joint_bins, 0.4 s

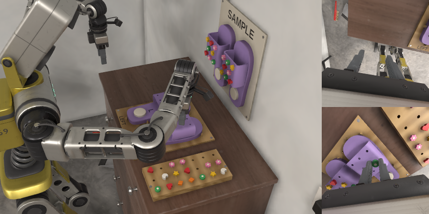R joints 93 31 -80 81 91 -102 83, 509 -157 83, -1 0 -100, -55 -84 0, 18. L joints 138 63 -117 123 -63 93 -128, 333 252 140, 0 0 -100, -6 -100 0, 56. Torso joints 435. Base. Camera 100 -985 920, 28 71 -65, 93 -37 0

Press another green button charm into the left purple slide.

131 76 126 94 126 131 146 0 127 129 127 129 126 126 128 129 131 128 128 128
